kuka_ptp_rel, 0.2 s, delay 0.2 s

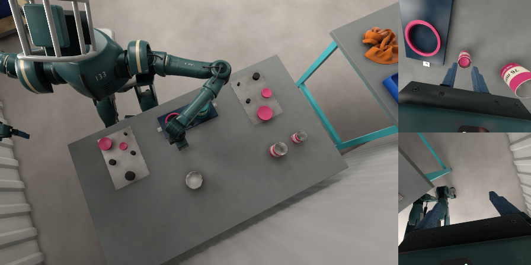R joints 24 120 -24 130 -67 75 -156, 281 -399 168, 0 0 -100, 0 -100 0, 110. L joints 90 80 -88 125 -89 91 -22, 352 332 104, 0 0 -100, 92 38 0, 34. Torso joints 329. Base. Camera 590 398 1146, -25 3 -97, 9 100 0

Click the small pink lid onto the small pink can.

R: PTP_REL {A1 0.18, A2 0.11, A3 -0.13, A4 0.11, A5 0.05, A6 -0.05, A7 -0.02}
L: PTP_REL {A1 0.02, A2 0.11, A3 0.02, A4 0.11, A5 0.01, A6 -0.01, A7 0.00}
SET_base({forward -7.7, left 17.0, turn_left -0.83})
